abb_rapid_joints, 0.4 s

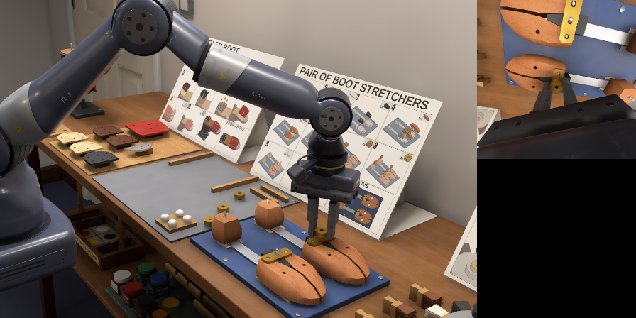R joints 45 57 52 1 71 110, 487 -421 66, 1 1 -100, -42 91 0, 23. Torso joints 456. Base. Camera -248 -1079 577, 59 72 -36, 78 -63 2
MoveAbsJ [44.9,57.4,51.7,1.0,70.9,110.0], vmax, fine, tool0;
g_MoveTo 23.2;
Set_torso [455.9];
Set_base [0.0,0.0,0.0];

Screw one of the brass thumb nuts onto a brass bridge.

MoveAbsJ [44.8,57.1,52.3,0.6,69.9,162.4], vmax, fine, tool0;
g_MoveTo 0.0;
Set_base [0.1,0.0,0.0];
